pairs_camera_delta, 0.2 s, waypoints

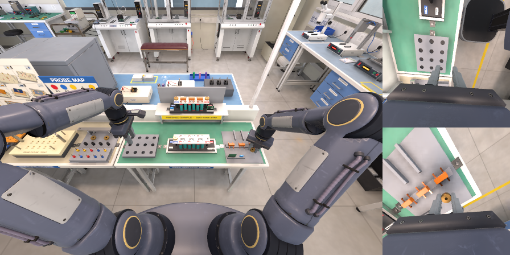R 335 119 753, 0 64 77, 86 39 -32, 23. L -272 47 628, 0 64 77, 0 77 -64, 30. Base. Head 0 50. Camera 698, 0 -64 -77

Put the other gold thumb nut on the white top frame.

R: position x=-41 y=-20 z=-11 rotation rx=-0.4 ry=-2.9 rz=-3.5 grip=-23 | L: position x=+0 y=+0 z=+0 rotation rx=+0.0 ry=+0.0 rz=+0.0 | base forward=+0 left=+0 turn_left=+0.0
